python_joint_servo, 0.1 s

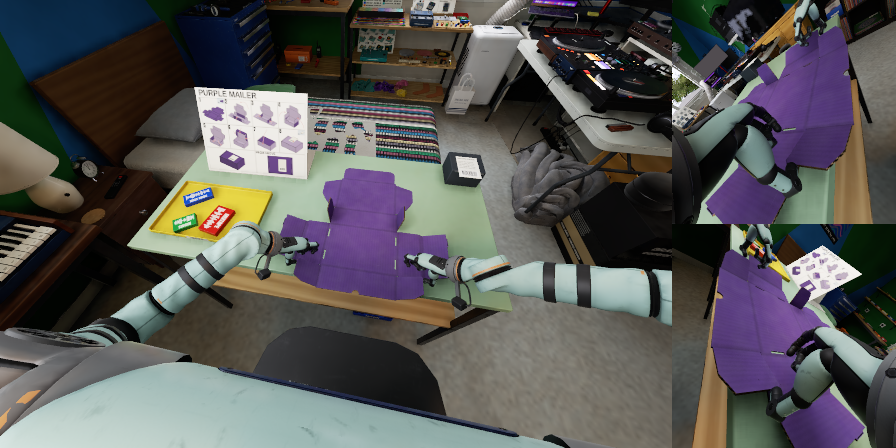R joints 57 65 -97 110 21 -12 62, 377 -159 35, -2 18 -98, 63 77 13, 31, tips 8 8 91, 13 68 91, 5 37 62. L joints 6 40 -25 111 73 -62 -2, 370 161 37, -1 -18 -98, -65 75 -13, 31, tips 8 -9 91, 13 -68 91, 5 -36 63. Torso joints 322. Base. Head 10 52. Camera 92 13 641, 56 11 -82, 17 -98 -1
right.servo_j([1.000, 1.129, -1.700, 1.925, 0.373, -0.214, 1.083])
right.gripper.move(0.031)
right.move_thumb(0.008, 0.008, 0.091)
right.move_index(0.013, 0.068, 0.091)
right.move_middle(0.005, 0.037, 0.062)
left.servo_j([0.105, 0.691, -0.444, 1.940, 1.281, -1.077, -0.043])
left.gripper.move(0.031)
left.move_thumb(0.008, -0.009, 0.091)
left.move_index(0.013, -0.068, 0.091)
left.move_middle(0.005, -0.036, 0.063)
torso.move(0.322)
base.move(0.000, 0.000, 0.000)
head.move(0.176, 0.906)

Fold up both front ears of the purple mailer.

right.servo_j([1.006, 1.122, -1.668, 1.954, 0.434, -0.254, 1.145])
right.gripper.move(0.026)
right.move_thumb(0.017, 0.013, 0.089)
right.move_index(0.013, 0.067, 0.091)
right.move_middle(0.005, 0.037, 0.063)
left.servo_j([0.114, 0.662, -0.435, 1.966, 1.263, -1.104, 0.078])
left.gripper.move(0.026)
left.move_thumb(0.017, -0.014, 0.089)
left.move_index(0.013, -0.067, 0.091)
